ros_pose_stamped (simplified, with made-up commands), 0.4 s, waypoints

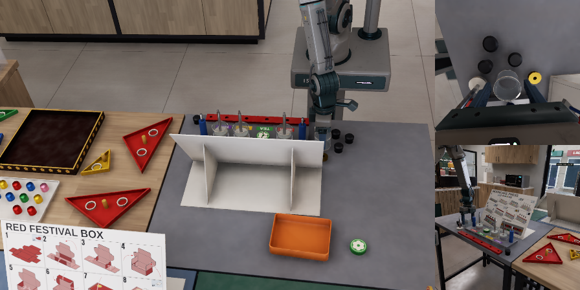R 451 -1 38, 0 1 -100, 100 1 0, 71. Base. Camera 1676 6 1202, -69 -21 -69, -19 98 -10
pose: {position: {x: 0.4506, y: -0.0014, z: 0.0379}, orientation: {x: -0.702, y: -0.712, z: -0.002, w: 0.004}}
gripper: {position: 0.0713}
base: {forward: 0.0000, left: 0.0000, turn_left: 0.000}

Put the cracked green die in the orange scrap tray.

pose: {position: {x: 0.4507, y: -0.0013, z: 0.0508}, orientation: {x: -0.702, y: -0.712, z: -0.001, w: 0.004}}
gripper: {position: 0.0723}
